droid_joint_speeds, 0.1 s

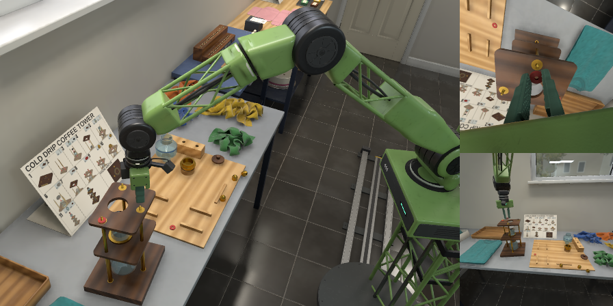R joints -16 52 72 0 56 0, 1002 269 358, 0 0 -100, -27 96 0, 19. Torso joints 816. Base. Camera 815 1061 1189, -4 -78 -63, -99 -3 10

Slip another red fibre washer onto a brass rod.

[0.01, 0.00, 0.00, 0.01, 0.00, -0.01, 1.00, 0.000, -0.002, -0.006, 0.00]
